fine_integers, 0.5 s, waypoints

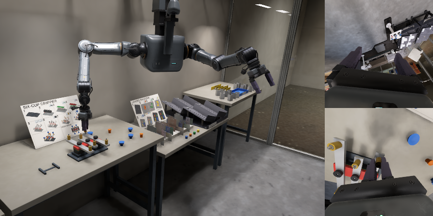R 220 -625 969, 1 -1 -100, -87 49 -1, 17. L 807 307 1358, 43 37 -83, -9 93 36, 94. Base. Camera 1877 -743 1658, -88 36 -31, 36 93 5
21994,-62541,96872,-15781,27102,-209,1740,80725,30741,135755,-30,26358,5269,9400,0,0,0

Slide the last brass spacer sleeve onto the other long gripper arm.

21994,-62541,95272,-15809,27120,-160,0,80710,30697,135672,-29,26362,5264,9400,-7,-12,1
